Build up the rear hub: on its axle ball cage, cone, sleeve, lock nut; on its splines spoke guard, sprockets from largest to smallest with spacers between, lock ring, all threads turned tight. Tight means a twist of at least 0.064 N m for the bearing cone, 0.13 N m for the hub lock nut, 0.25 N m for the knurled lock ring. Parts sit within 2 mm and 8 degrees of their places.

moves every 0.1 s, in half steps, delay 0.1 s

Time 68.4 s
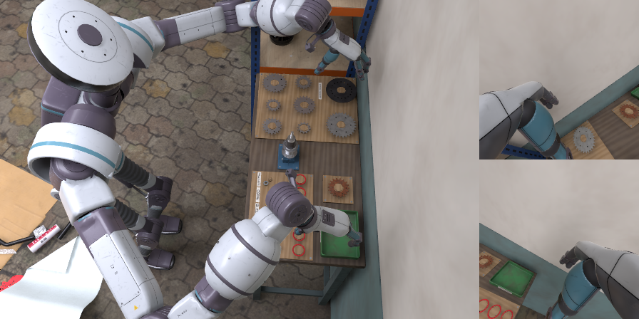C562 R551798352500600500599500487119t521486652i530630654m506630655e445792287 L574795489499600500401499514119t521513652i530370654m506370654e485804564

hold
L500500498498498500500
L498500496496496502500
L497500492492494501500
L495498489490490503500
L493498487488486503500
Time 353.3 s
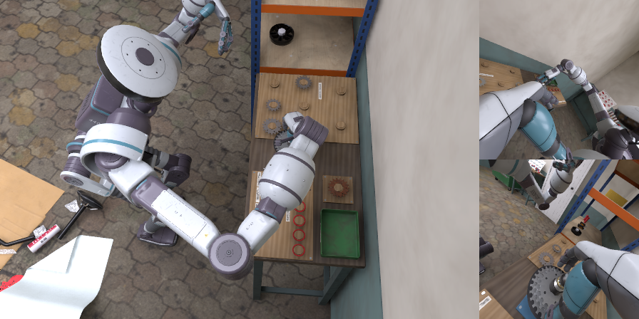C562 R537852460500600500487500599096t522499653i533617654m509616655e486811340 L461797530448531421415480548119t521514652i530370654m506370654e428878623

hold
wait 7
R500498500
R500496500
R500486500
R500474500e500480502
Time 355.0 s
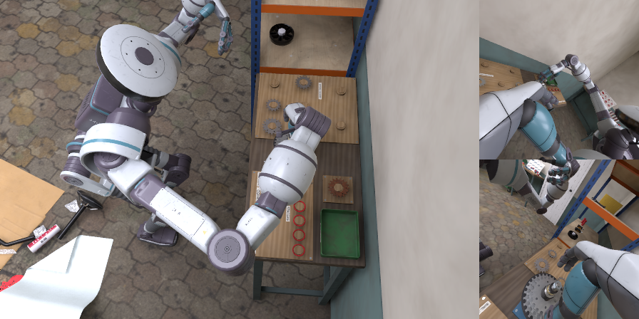C562 R537838460500600500487500599095t522500653i533616654m509616655e487805341 L461797530448531421415480548119t521514652i530370654m506370654e428878623

R500482502e502486504
Re500498500
hold
hold
R500486496t500504500i500496500m500497500
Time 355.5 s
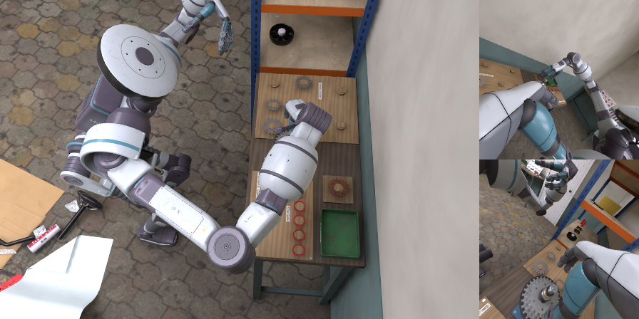C562 R537834460500600500487500599095t522500653i533616654m509616655e487801341 L461797530448531421415480548119t521514652i530370654m506370654e428878623

R501474490500502500500t500508500i500492500m500493500
R501472474500506500500t500511500i500490500m500490500
R503482458500512500500t499512500i500489500m500489500
R505492442500522500500t499511500i500489500m500489500
R505502436500532500500t500511500i500489500m500489500e450492450
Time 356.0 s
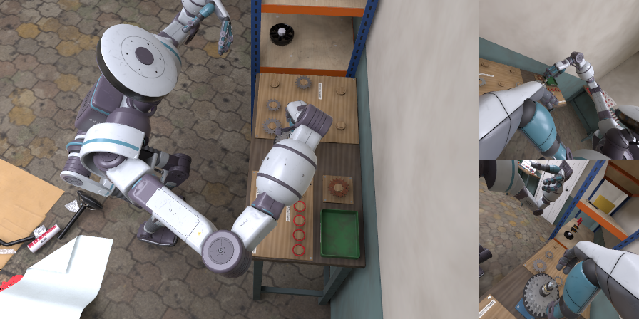C562 R538829454500600500493500600071t521512653i533603654m509605655e484800338 L461797530448531421415480548119t521514652i530370654m506370654e428878623

R506510434500538500500t500510500i500494500m500489500e442494445
R505514436500538500500i500495500m500495500e440496447
R505524438500538500500t500502500i500496500m500496500
R505528440500538500500t500497500i501500500m500499500
R505540444500538500500t500503500i500498500m500496500
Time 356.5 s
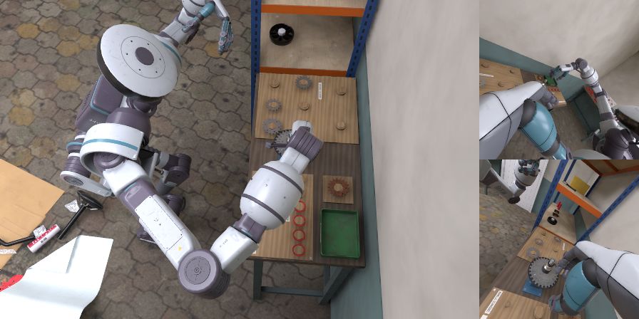C562 R539834435499600500531500595050t521522653i533593655m509593655e466800322 L461797530448531421415480548119t521514652i530370654m506370654e428878623

R506540448500538500500t500501500i500499500m500499500
R503544454500538500500t500503500m500499500
R503548456498538500500m500501500e455506471
R503550456498536498500e455504473
R503548456500536498500
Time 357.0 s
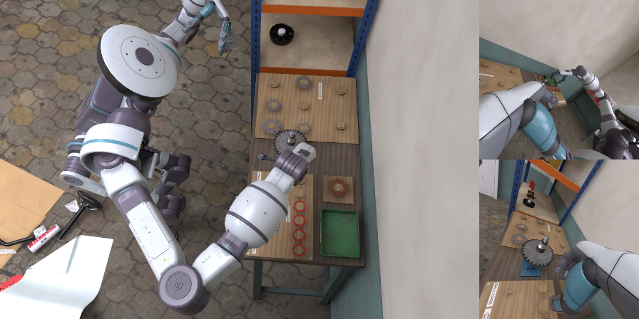C562 R541845424499600500559501580047t521524653i533592654m509591655e456802315 L461797530448531421415480548119t521514652i530370654m506370654e428878623

R503548456500538500500
R503552456500538500500
R503550456500538500500
R503548456498538498500
R503548456498536498500
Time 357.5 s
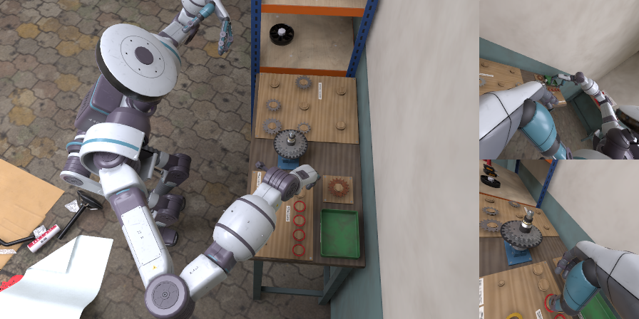C562 R542858412499600501583500555047t521524653i533592654m509592655e446806310 L461797530448531421415480548119t521514652i530370654m506370654e427878623

R503548458498534500500e479510489
R504538464500524500500
R503526476500512500500
R501514488
R500506496498502500500
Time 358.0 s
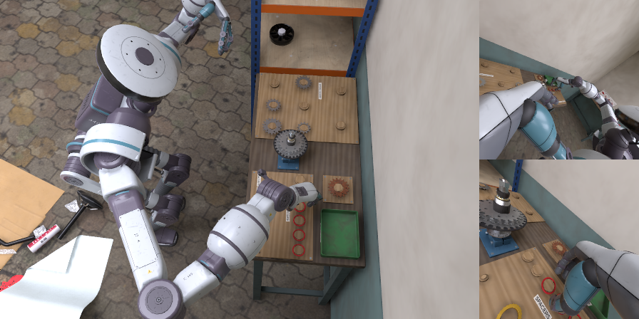C562 R542868403499600501593500536047t521524653i533592654m509592655e441809307 L461797530448531421415480548119t521514652i530370654m506370654e428878623

R500500500
hold
hold
hold
R503508506
R506516515
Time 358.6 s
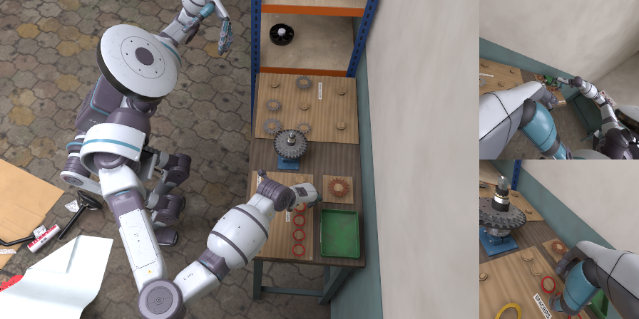C562 R542868403500600500594500535047t521524653i533592654m509592655e441809307 L461797530448531421415480548119t521514652i530370654m506370654e428878623

R508524519
R508528517
R505532511
R502532504
R500528500e498506498
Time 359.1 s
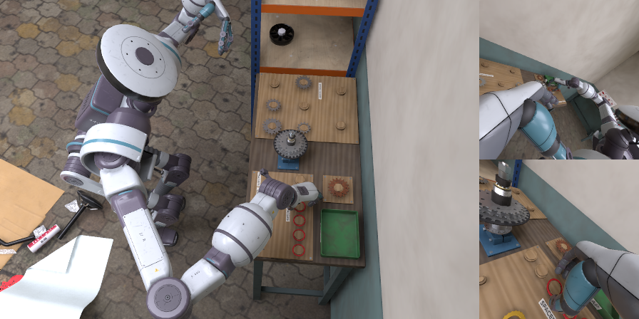C562 R544875407499600500594501535047t521524653i533592654m509592655e445812309 L461797530448531421415480548119t521514652i530370654m506370654e428878623

R500518500
R500508500
R500504500
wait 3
Rt500503500i500497500m500496500
Rt500505500i500495500m500495500
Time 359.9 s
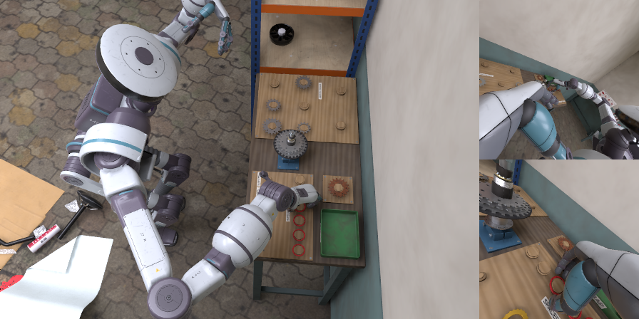C562 R544878407500600500594500535047t521524653i533592654m509592654e446813309 L461797530448531421415480548119t521514652i530370654m506370654e428878623

Rm500495500
Rt500505500i500495500m500495500
Rt500505500i500495500m500495500
Rt500505500m500495500
Rt500501500i500495500m500500499
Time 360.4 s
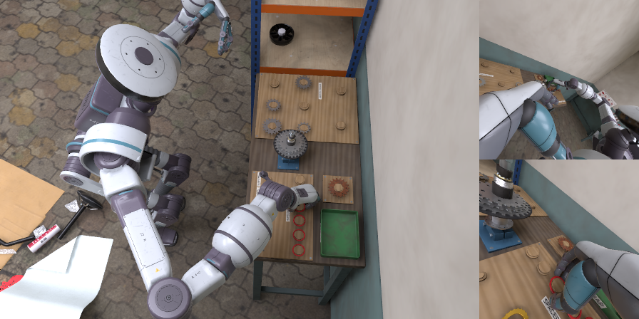C562 R544878406499600500594501535038t521527654i533585655m509585655e446813309 L461797530448531421415480548119t521514652i530370654m506370654e428878623

Rt500503499i500499500m500499499
Rt500506499m500498499
R500504500
R500502500t501506499
Ri500499500
R502498500
R500496500
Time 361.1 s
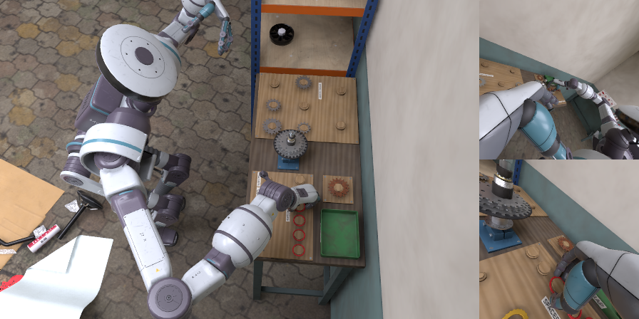C562 R544878407499600500594501535035t521528653i534584655m509584654e446813309 L461797530448531421415480548119t521514652i530370654m506370654e428878623

R500492500
R500488500
R500478500
R500464502
R499450510500498500500
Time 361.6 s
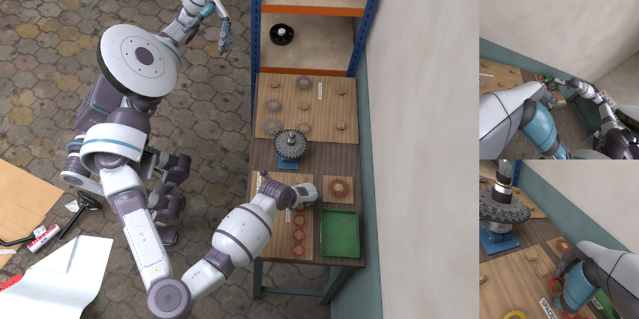C562 R544874407500600500594500535035t522528653i534584655m509584654e445812309 L461797530448531421415480548119t521514652i530370654m506370654e428878623

R497444526500496500500e511472505
R495438544500492500500e525470513
R493432562500486500500e536466520
R490428571500484500500
R491424577500482500500
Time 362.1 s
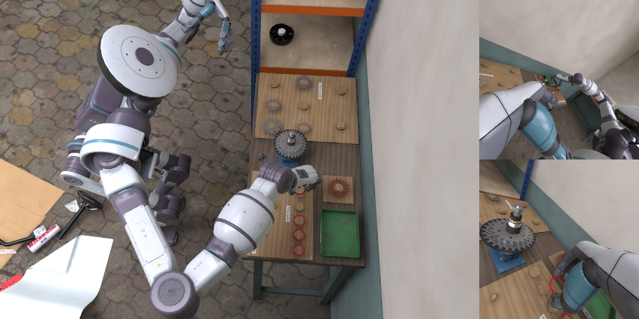C562 R543858417500600500591500542035t522528653i534584655m509584654e450806311 L461797530448531421415480548119t521514652i530370654m506370654e428878623

R491424579500482502500
R491422577500482502500e548458536
R489426579500482500500e548456540
R488428583500482500500t499504500i499497499e549454544
R488440583502482500500e551464548
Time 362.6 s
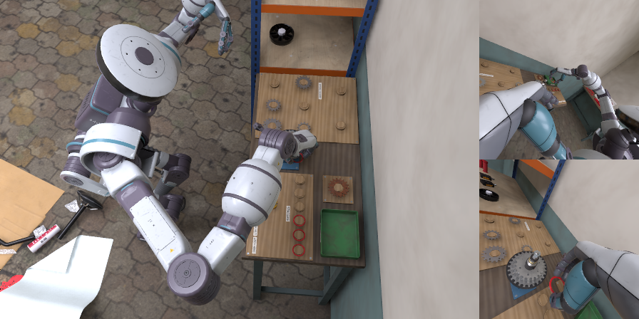C562 R540838438500600499582500557035t522528653i534584655m509584654e463795320 L461797530448532421415480548119t521514652i530370654m506370654e428878623

R490452583502484500500e549468548
R491474573502488500500
R493490558500492500500
R496512538
R497534522
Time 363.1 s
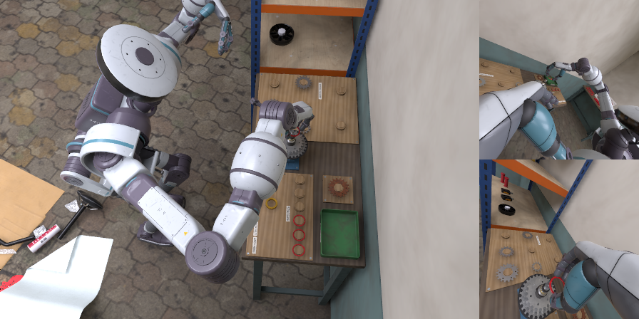C562 R538830457500600499575501566035t521528654i533583655m509584654e475788332 L461797530448531421415480548119t521514652i530370654m506370654e428878623

R499550512
R500556504e504520498
R500552500
R498540500
R500526500
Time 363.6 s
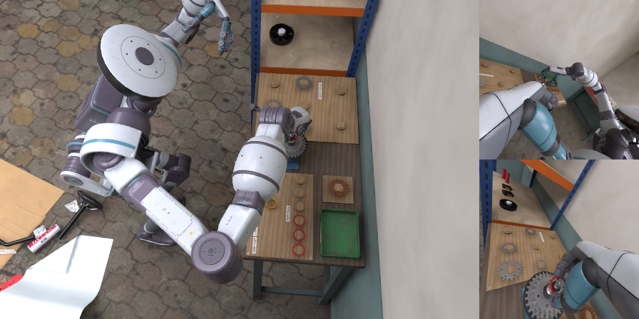C562 R537842459500600499576501566035t521528654i533583655m509584654e478792333 L461797530448531421415480548119t521514652i530370654m506370654e428878623

hold
R500504500
hold
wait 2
R502510500
R502518500
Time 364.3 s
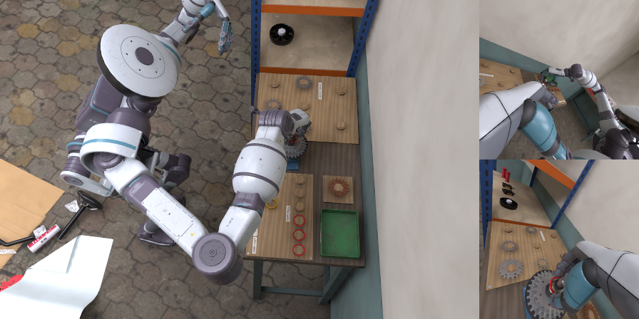C562 R537845459500600500576500566035t521528654i533583655m509584654e478795333 L461797530448531421415480548119t521514652i530370654m506370654e428878623

R502522500
R500516500
R498510500
Rt501505499i500499500m500498500
hold
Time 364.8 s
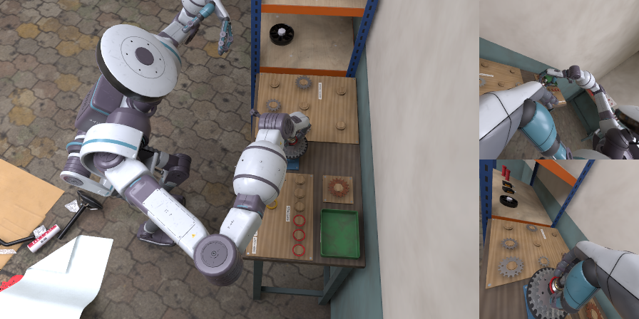C562 R537849459500600500576500566035t521528654i533583654m509584654e479797333 L461797530448531421415480548119t521514652i530370654m506370654e428878623

R500502498
hold
R498500498
R498502500
R500504502
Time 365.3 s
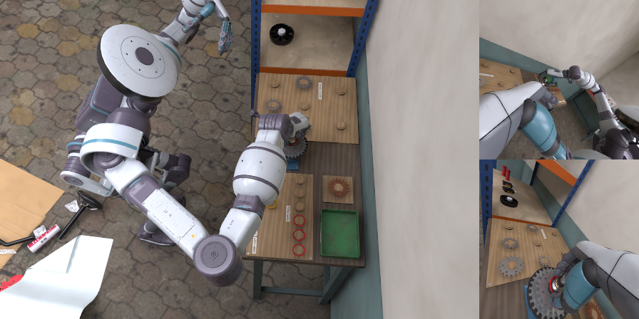C562 R537849459500600500576500566035t522529653i533584655m509584655e478797333 L461797530448531421415480548119t521514652i530370654m506370654e428878623

R502506502
R502504500
hold
R500502500
hold
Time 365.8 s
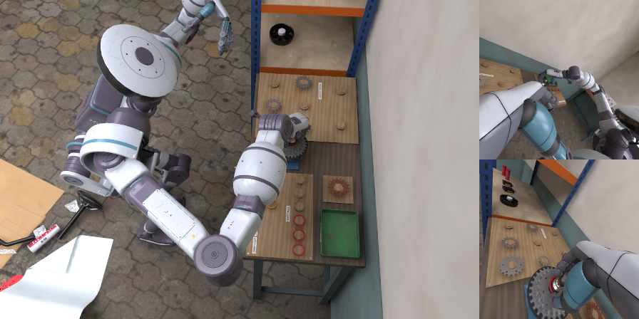C562 R537850459500600500576500566035t522528653i533584655m509584655e478797333 L461797530448531421415480548119t521514652i530370654m506370654e428878623

hold
R500504500
R500510500
hold
hold
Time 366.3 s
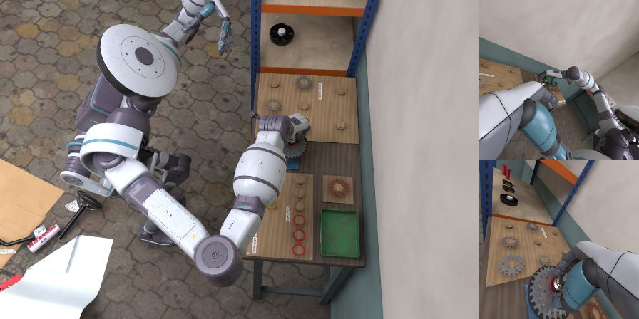C562 R537851459500600500576500566035t522528653i533584655m509584655e479798333 L461797530448531421415480548119t521514652i530370654m506370654e428878623

R500502500
hold
Rt500503499
Rt500501500i500499500m500499500
Rt500499500i500501500m500501500
hold
Rt500499500i500502500m500502500
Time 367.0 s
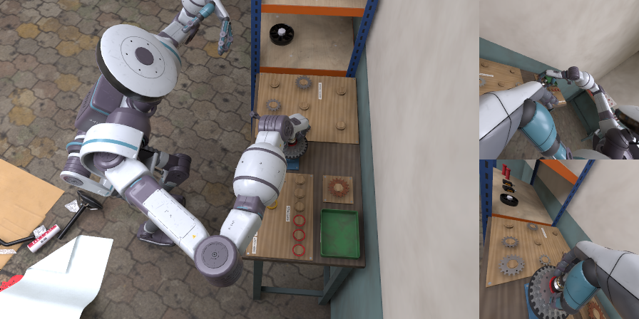C562 R537851459500600500576500566036t521527653i534584655m509584655e479798333 L461797530448531421415480548119t521514652i530370654m506370654e428878623

Rt500499500i500502500
Rt500496500i500504500m500504500
Rt500493500i500509500m500509500
Rt500489500i500513500m500514500
Rt500485499i500516499m500517499
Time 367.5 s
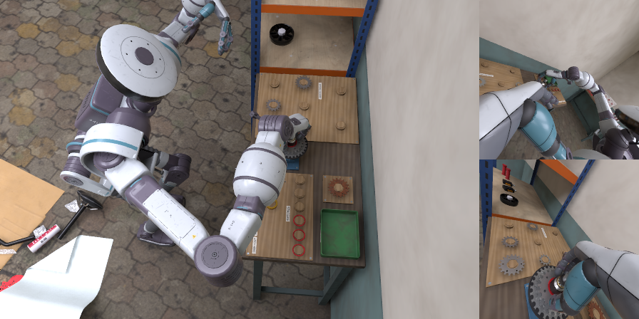C562 R537851459500600500576500566052t521521653i534594655m509593655e479798333 L461797530448531421415480548119t521514652i530370654m506370654e428878623

Rt500484499i500516499m500516499
Rt500493500i500506500m500512499
Rt500501500i500499500m500505499
Rt500505500i500495500m500496500
R500498500t500505500m500493501
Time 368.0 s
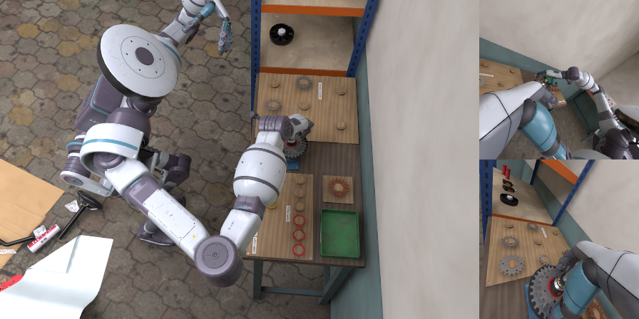C562 R537852459500600500576500566076t521510653i534604654m509609653e479798333 L461797530448531421415480548119t521514652i530370654m506370654e428878623

R500496500
R500492500e498490500
R500480500e496484498
R500466500m500499500e498480502
R500454500e498478504
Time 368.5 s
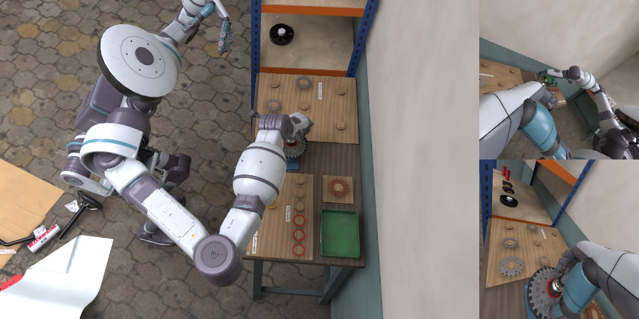C562 R537849459500600500576500566068t521514653i534602654m509603654e478796333 L461797530448531421415480548119t521514652i530370654m506370654e428878623

R502442502e496470502
R500440500e496468504
R500440502
R495448507
R492460515500498500500
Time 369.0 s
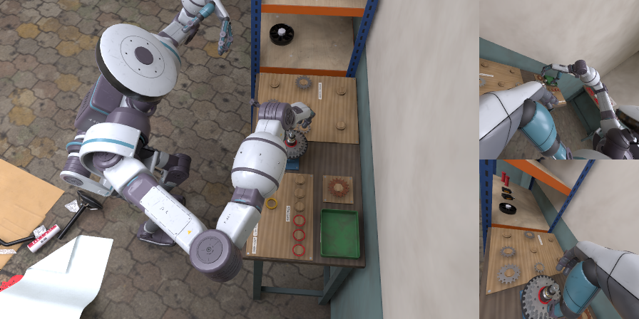C562 R537834459500600500576500566067t521514653i534602654m509602654e477789334 L461797530448531421415480548119t521514652i530370654m506370654e428878623

R487476527500496500500
R479498540500494500500
R472526553500492500500e527500529
R469550559500488500500e531508532
R471572557500486500500e535528530
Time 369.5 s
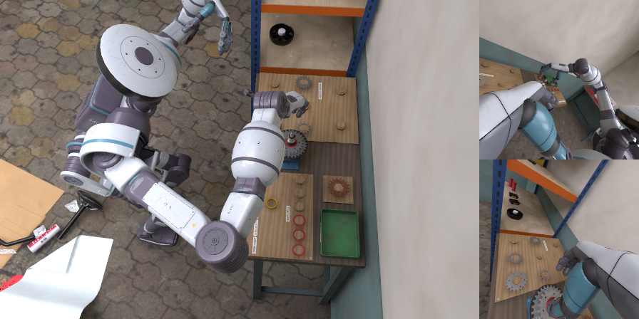C562 R531835471500600499571500571067t521514653i534602654m509602654e483787341 L461797530448531421415480548119t521514652i530370654m506370654e428878623

R474588551500484500500e535540528
R474598547502484500500e533550528
R477598544502484500500e531552528
R479590540502486500500e527550525
R482576534500488500500
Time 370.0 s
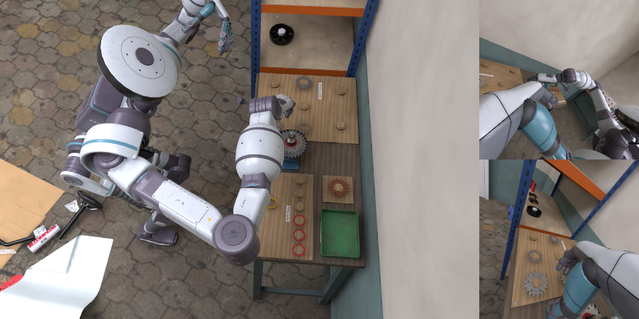C562 R525857483500600500561500579067t521514653i534602654m509602654e491797347 L461797530448532421415480548119t521514652i530370654m506370654e428878623

R485554524500492500500
R490534515
R495516507502498500500
hold
hold
